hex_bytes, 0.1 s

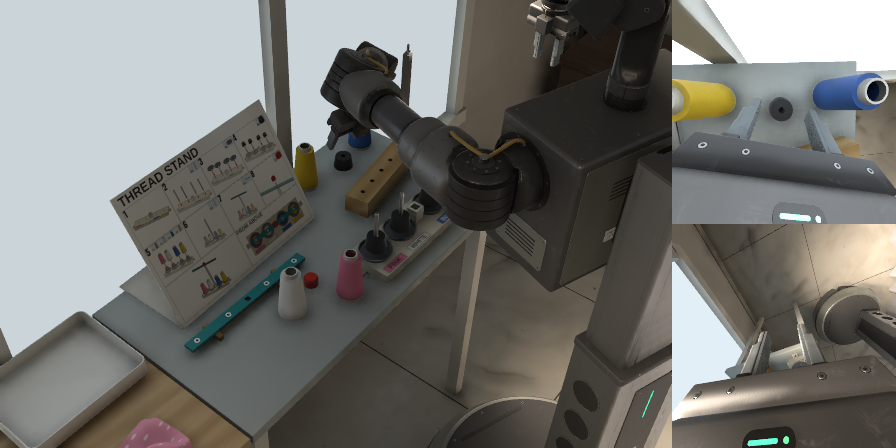R 489 1055 1722, 0 100 0, 65 0 -76, 38. L 16 1227 1633, -24 91 34, 81 0 58, 62. Camera 1309, 0 68 74, 100 0 0

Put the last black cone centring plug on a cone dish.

800800800800800800A6F7FD7F48098008008006FD
